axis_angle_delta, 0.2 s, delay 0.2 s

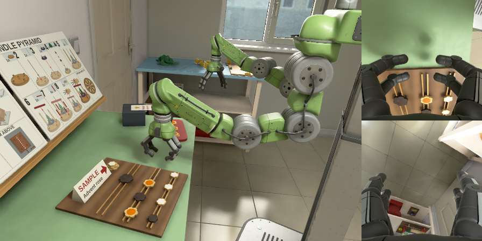R 594 -330 130, 0 0 -100, 60 80 0, 126, tips 18 -74 147, 18 74 147, -18 74 147, -18 -74 147. L 486 363 41, 0 -1 -100, -98 -18 0, 45, tips 19 30 131, 18 -30 130, -18 -30 131, -18 30 131. Base. Camera 25 1065 566, 44 -80 -41, -86 -50 5

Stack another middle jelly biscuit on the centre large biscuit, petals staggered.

right index: 0.0 0.0 0.0; middle: 0.0 0.0 0.0; ring: 0.0 0.0 0.0
left position: -3.0 8.9 -0.4; rotation: 0.31 0.23 0.92 1.3; gripper: 4.5; thumb: 0.0 0.0 -0.1; index: 0.0 0.0 0.0; middle: 0.0 0.0 0.0; ring: 0.0 0.0 0.0
base: 0.0 0.0 0.0
